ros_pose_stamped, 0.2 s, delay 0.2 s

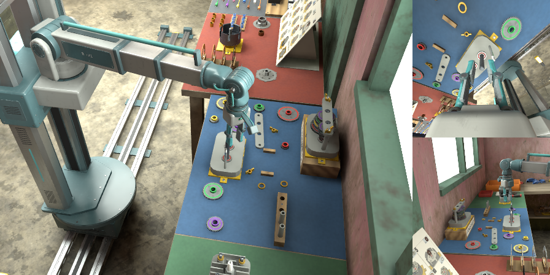R 718 -239 165, -1 0 -100, -77 -64 1, 25. Camera 788 -1183 1134, -12 69 -72, 99 17 0
pose: {position: {x: 0.7176, y: -0.2394, z: 0.1655}, orientation: {x: 0.905, y: -0.426, z: -0.004, w: 0.001}}
gripper: {position: 0.0253}

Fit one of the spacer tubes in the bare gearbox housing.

pose: {position: {x: 0.7939, y: -0.3260, z: 0.1668}, orientation: {x: 0.905, y: -0.425, z: -0.004, w: 0.002}}
gripper: {position: 0.0310}
